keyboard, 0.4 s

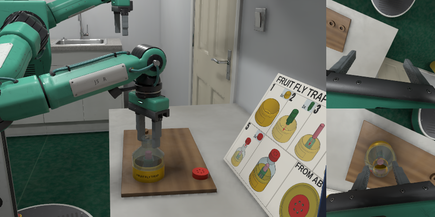R -37 344 790, -1 100 0, -65 -1 76, 52. L -162 112 1306, 0 100 0, -35 0 94, 110. Camera 461, 0 31 95, 100 0 0

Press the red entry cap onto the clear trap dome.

R> d7 r22
